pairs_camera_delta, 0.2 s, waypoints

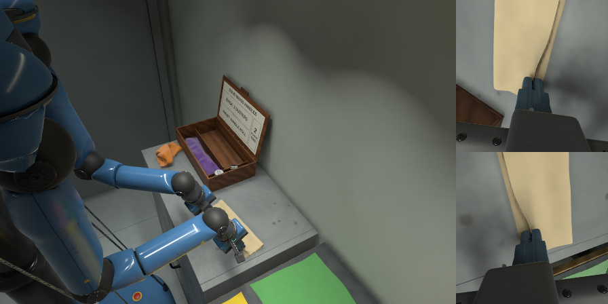R 40 311 950, 34 55 77, 74 -65 14, 2. L -62 220 1056, 34 54 77, -74 66 -13, 2. Base. Camera 880, 0 -76 -65

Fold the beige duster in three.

R: position x=-2 y=+1 z=-2 grip=+14 | L: position x=-2 y=+0 z=-1 grip=+14 | base forward=+0 left=+0 turn_left=+0.0
